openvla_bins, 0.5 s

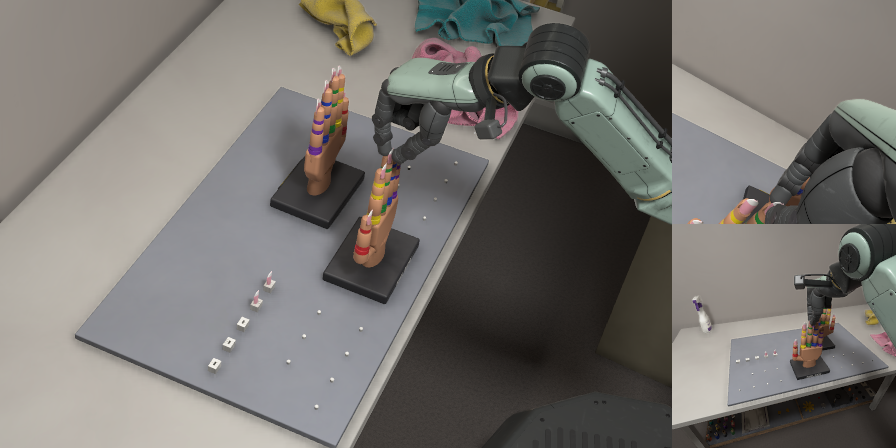R 76 -98 1449, -28 64 71, -79 -58 21, 0, tips 19 47 148, 22 67 150, 8 54 76, -14 52 67. Base. Camera 1154, 10 -72 -69

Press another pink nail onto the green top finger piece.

128 127 127 128 128 128 14 128 122 129 127 134 128 128 128 134 128 126 135 128 128 128
